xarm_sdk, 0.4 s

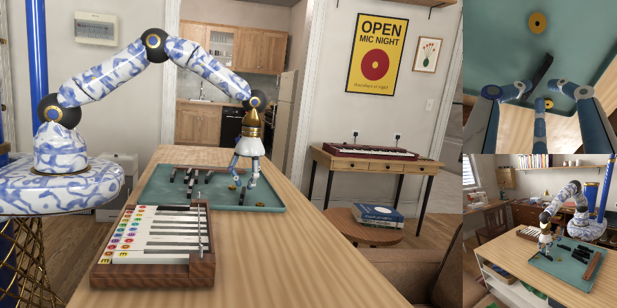R 617 -49 921, 0 -1 -100, 97 -25 0, 28, tips 0 -23 147, 19 11 147, -19 11 146. Base. Camera 431 -933 1209, 14 97 -22, 99 -13 8
arm.set_servo_cartesian([617.0, -49.3, 921.0, 180.0, 0.4, 75.2])
arm.set_gripper_position(169)
arm.move_thumb(0.0, -22.6, 146.5)
arm.move_index(18.9, 11.1, 146.7)
arm.move_middle(-18.9, 10.9, 146.4)
base.move(0.0, 0.0, 0.0)

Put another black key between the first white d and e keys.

arm.set_servo_cartesian([614.1, -49.2, 901.4, 179.6, 0.0, 75.2])
arm.move_thumb(0.0, -22.7, 146.5)
arm.move_index(19.0, 11.1, 146.8)
arm.move_middle(-19.0, 10.9, 146.4)
base.move(0.0, 0.1, 0.0)
